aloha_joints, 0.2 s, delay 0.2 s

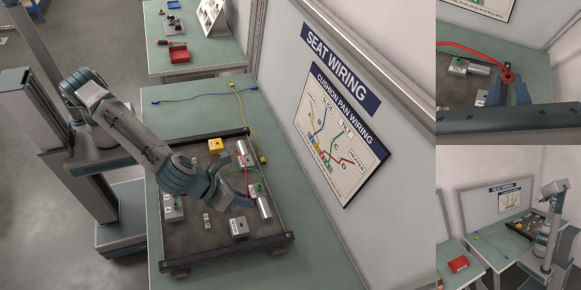R joints 77 39 22 67 32 48 -96, 482 -584 300, 73 -14 -66, 13 -93 34, 18. Torso joints 522. Base. Camera 324 -874 918, 17 62 -77, 96 -27 0
[1.345, 0.679, 0.378, 1.175, 0.559, 0.842, -1.670, 0.16, 0.522, 0.000, 0.000, 0.000]

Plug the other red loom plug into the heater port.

[1.298, 0.779, 0.310, 1.266, 0.588, 0.805, -1.443, 0.00, 0.522, 0.000, 0.000, 0.000]
